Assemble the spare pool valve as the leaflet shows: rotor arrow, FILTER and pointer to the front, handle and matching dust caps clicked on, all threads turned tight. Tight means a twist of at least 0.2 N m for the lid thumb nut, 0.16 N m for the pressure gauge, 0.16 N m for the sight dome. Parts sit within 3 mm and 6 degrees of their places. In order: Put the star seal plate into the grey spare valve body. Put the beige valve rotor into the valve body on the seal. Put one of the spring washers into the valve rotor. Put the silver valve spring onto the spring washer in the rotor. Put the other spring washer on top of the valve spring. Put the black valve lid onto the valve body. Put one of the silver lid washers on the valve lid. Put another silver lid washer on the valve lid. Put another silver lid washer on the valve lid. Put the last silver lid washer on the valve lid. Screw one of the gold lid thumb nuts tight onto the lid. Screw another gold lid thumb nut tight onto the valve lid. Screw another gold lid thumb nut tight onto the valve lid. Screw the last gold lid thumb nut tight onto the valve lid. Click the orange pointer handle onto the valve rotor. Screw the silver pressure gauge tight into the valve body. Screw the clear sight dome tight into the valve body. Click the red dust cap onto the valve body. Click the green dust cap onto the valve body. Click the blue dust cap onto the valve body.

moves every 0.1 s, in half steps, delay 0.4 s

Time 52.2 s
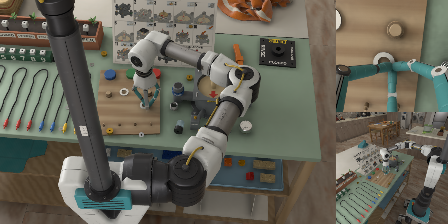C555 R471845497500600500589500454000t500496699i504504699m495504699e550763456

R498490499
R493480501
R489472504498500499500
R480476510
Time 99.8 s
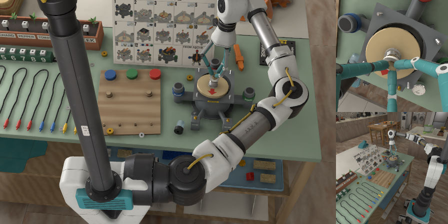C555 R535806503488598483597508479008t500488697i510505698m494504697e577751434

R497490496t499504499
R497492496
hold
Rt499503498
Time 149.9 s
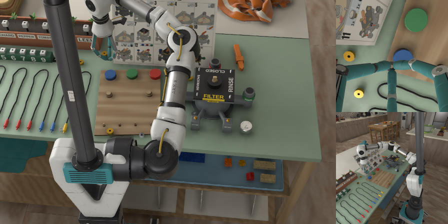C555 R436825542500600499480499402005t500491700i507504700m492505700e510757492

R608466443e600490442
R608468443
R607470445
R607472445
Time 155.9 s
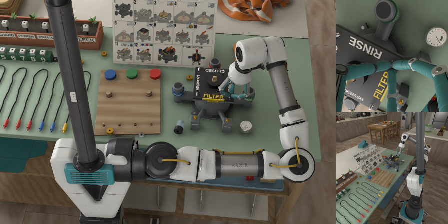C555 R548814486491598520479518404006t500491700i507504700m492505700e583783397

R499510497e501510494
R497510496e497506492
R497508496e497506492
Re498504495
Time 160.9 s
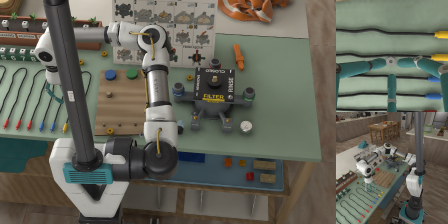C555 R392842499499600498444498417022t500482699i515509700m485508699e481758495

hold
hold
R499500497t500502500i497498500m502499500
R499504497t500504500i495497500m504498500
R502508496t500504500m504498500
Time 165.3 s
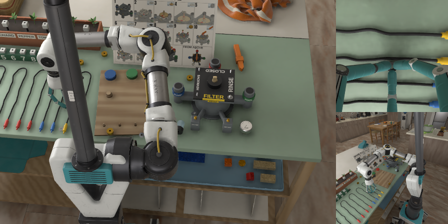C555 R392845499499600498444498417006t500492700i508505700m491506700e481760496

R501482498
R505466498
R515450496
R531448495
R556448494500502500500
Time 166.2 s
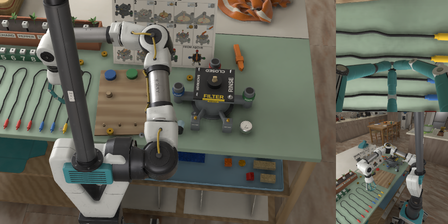C555 R395837499499600498444498417006t500492700i508505700m491506700e486755495

R621456490
R622458488
R623460489
R622464488499502497500e616496450
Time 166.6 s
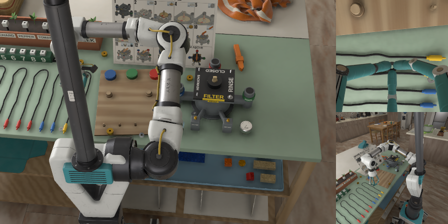C555 R415828498499600499443499418006t500492700i508505700m491506700e504751492

R623464489e615498442
R622466491e613504437
R623466489e611510432
R623468489501500498500
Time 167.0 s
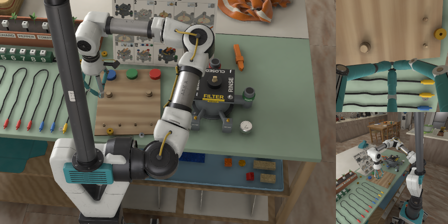C555 R433822496499600499443498418006t500492700i508505700m491506700e524750485

R622470488
R621472490
R621474490499502497500
R621476490
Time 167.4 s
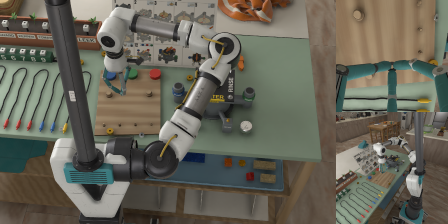C555 R453817495499600499442499418006t500492700i508505700m491506700e543751474

R619478489e579526411
R616478490
R614480489
R610484489502500496500
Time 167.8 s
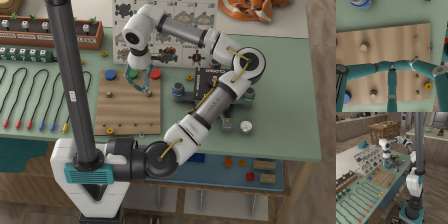C555 R474813493499600499442499419006t500492700i508505700m491506700e558755461

R602488492
R591492491
R581494493501502498500
R571500492
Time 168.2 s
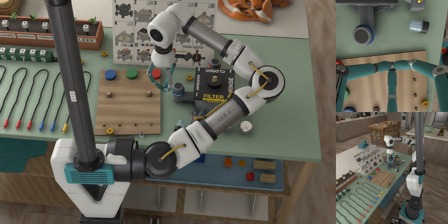C555 R496809492499600499442499419006t500492700i508505700m491506700e569759446

R562504492
R547508494
R533510496
R519516498
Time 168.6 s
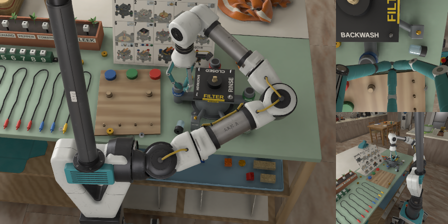C555 R509808491500600500441500419006t500492700i508505700m491506700e575765436

R510518498
R504514497
hold
hold
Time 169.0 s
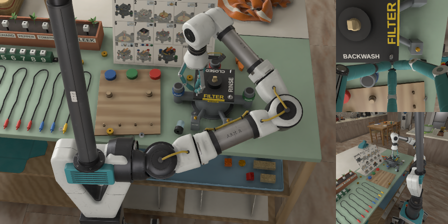C555 R517810490500600500441500419006t500492700i508505700m491506700e577768431

hold
hold
R496500498
R496502498
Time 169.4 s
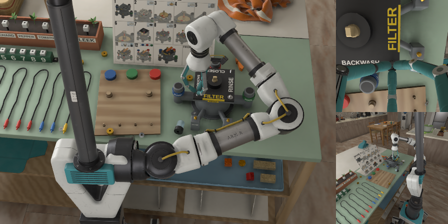C555 R518813490500600500441500419006t500492700i508505700m491506700e577769431

R496506498
R496508498e503502490
R499508497e503502488
R499508497
R498510499
R496510498
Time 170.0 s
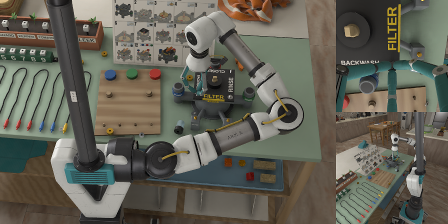C555 R518814490500600500441500419006t500492700i508505700m491506700e578769430

R496510498
R497510496
R497510496
R496510498
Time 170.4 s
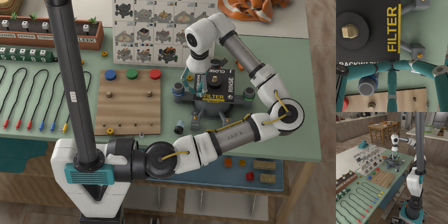C555 R518816490500600500441500419006t500492700i508505700m491506700e578769430

R496506498
R496496498
hold
hold
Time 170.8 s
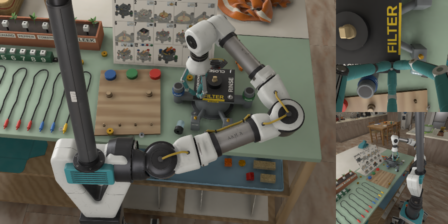C555 R518817490500600500441500419006t500492700i508505700m491505700e578769429

hold
hold
hold
Rm506496498
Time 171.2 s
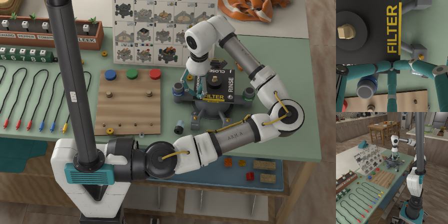C555 R518818490500600500441500419006t500491700i508504700m491505700e578769430

Rt500503498i497499498m504498498
R499494497t500496499i503502499m498501499
Rt500491500i508505500m493504500
R498492499t500490501i508505501m492505501
R496488498
R490474497t500498500i502501500m498501500
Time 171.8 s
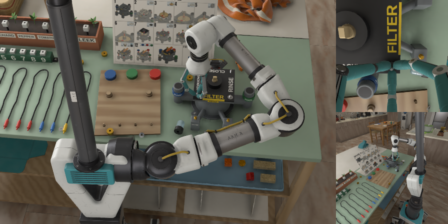C555 R518817490500600500441500419006t500491699i508505699m491505699e578769430

R480460495
R452462494497494501500
R419474492496490500500
R386494487493484501500
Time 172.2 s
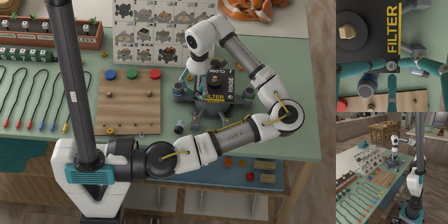C555 R518816490500600500441500419025t500481700i516509700m484510700e578769430

R365510485492482503500e459468580
R355524483493482505500
R355536483493480505500
R362542482493482505500
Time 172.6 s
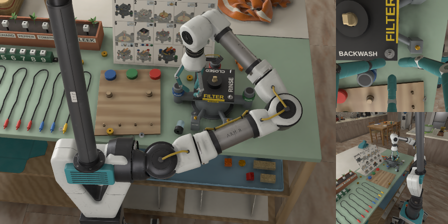C555 R510811489500600499444499417025t500481699i516509699m484509700e574765438

R373546483493482505500
R390546484493484505500
R409546487495486506500e454506558
R430548488496490505500
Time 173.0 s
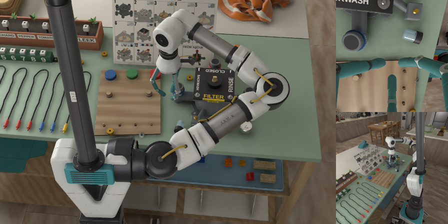C555 R487816487499600495453495412025t500481699i516509699m484509700e564760454

R452544490497492505500
R471532490
hold
hold
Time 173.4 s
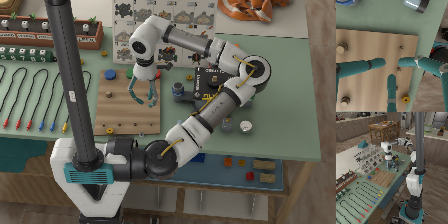C555 R469824484497599490461490408025t500481699i516509699m484509700e555760466

R498498499500500500500
R498498499
hold
B496500500
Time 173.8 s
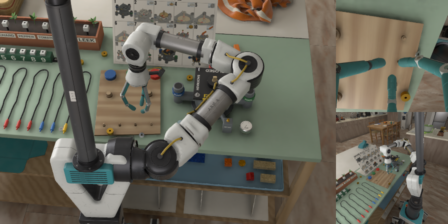C555 R465829483496599489464488407025t500481699i516509699m484509700e553761468

B483498500
B468496500
B458495500
B460495500
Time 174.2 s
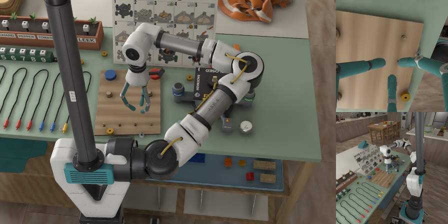C555 R465829483496599489464488407025t500481699i516509699m484509700e553762468

B470497500
hold
hold
hold
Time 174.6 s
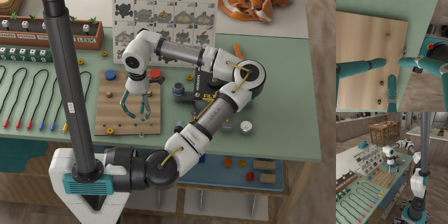C555 R466829470496599489464488407025t500481699i516509699m484509700e555762453

hold
hold
hold
hold
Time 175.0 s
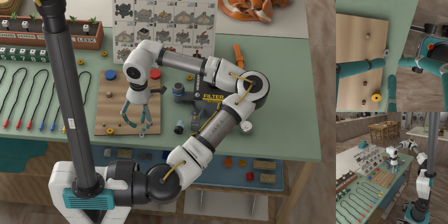C555 R466829465496599489464488407025t500481699i516509699m484509700e554762450

hold
R499514497
R498530499
R498544499
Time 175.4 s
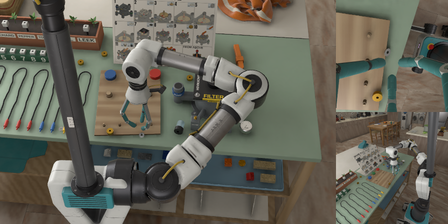C555 R466829465496599489464488407025t500481699i516509699m484509700e554762450

R498548499
R499544497
R499536497
R499522497
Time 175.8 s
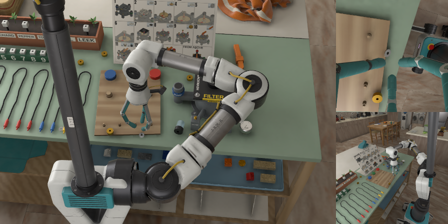C555 R466832465496599489464488407025t500481699i516509699m484509700e555764451

hold
hold
hold
hold
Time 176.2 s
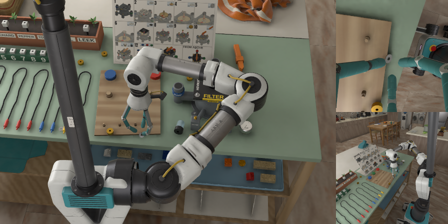C555 R466839465496599489464488407025t500481699i516509699m484509700e555767451

R498500499
R498504499
R500508500
R500510500
R499510497
R499508497
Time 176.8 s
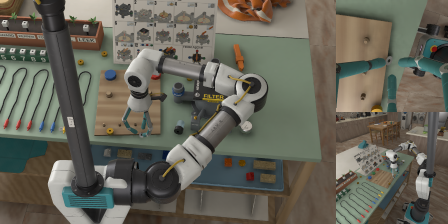C555 R466840465496599489464488407025t500481699i516509699m484509700e555767451

R496508498
R498508499
R498510499
R499510497
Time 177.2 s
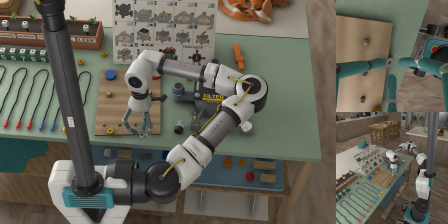C555 R467842465496599489464488407025t500481699i516509699m484509700e555768451

R497508496
hold
hold
R498498499
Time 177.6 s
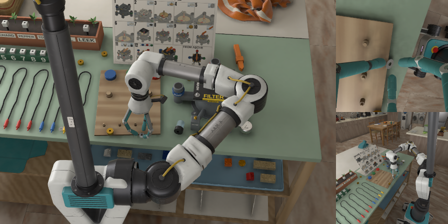C555 R467844465496599489464488407025t500481699i516509699m484509700e555769451

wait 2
R496498494
R495498488
R492498485
R493498483
R493502483
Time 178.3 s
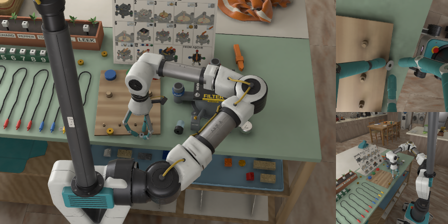C555 R466845465496599489464488407025t500481699i516509699m484509700e555769451

R493504483
R491506482
R492510480
R491510482
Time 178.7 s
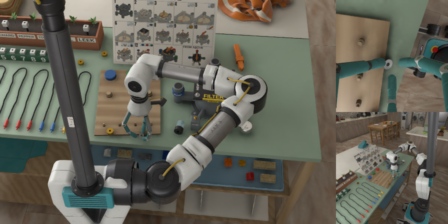C555 R466845463496599489464488407025t500481699i516509699m484509700e555769452

R494508486t500505500e504502497
R495498488t500507500
R495486491t500509499
R495484491t500510499
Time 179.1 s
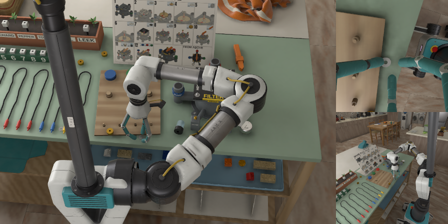C555 R465845461496599490464490407028t500477700i516509699m484509700e555769452

Rt500500499
Rt500497500
hold
hold
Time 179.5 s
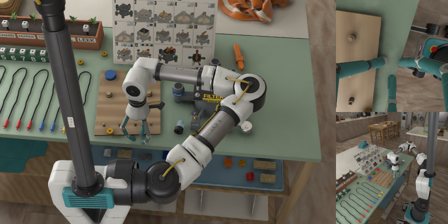C555 R465844460496599490464489407023t500483699i516509699m484509700e554768452

hold
R500488500501514498500i499499500m502499500
R499480502502530496500t500508497i489494496m511493496
R502478505505550494500t500501500i498499500m502499500
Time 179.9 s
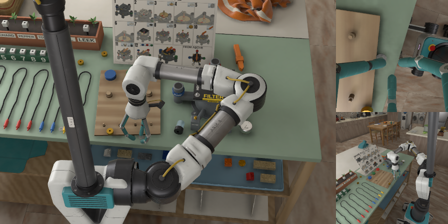C555 R464843460496599489464488407025t500481699i516509699m484509700e554768452

R504486506508562493500t500506499i492496498m508496498
R505496509508568493500t500513496i484490493m517491493e505482489
R505502509508568493500t500498501i504502501m496502501e504482491
R502512505507560495500
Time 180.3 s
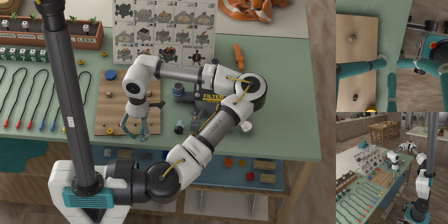C555 R465841460496599491452490413011t500486698i510506697m491505697e555766451

R499518502506548496500t500492503
R498516499505532498500
hold
R498502499
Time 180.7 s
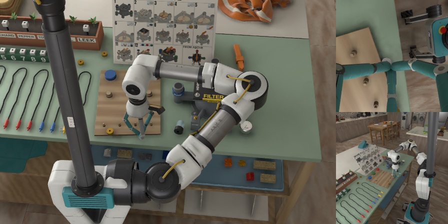C555 R466841462498600496423496437013t500486699i511506698m489506698e554763450

hold
hold
hold
hold
